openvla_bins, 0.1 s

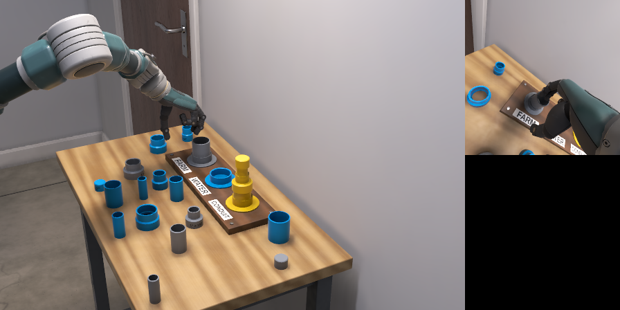R -133 -60 1580, 1 88 47, 88 -23 42, 63, tips 15 8 124, 24 86 126, 6 86 125, -10 41 65, -22 40 57. Base. Camera 796, -1 -88 -47

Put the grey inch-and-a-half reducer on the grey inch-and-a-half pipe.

112 132 126 128 128 128 167 128 128 128 128 128 128 128 128 128 128 128 128 128 128 128 128 128 128
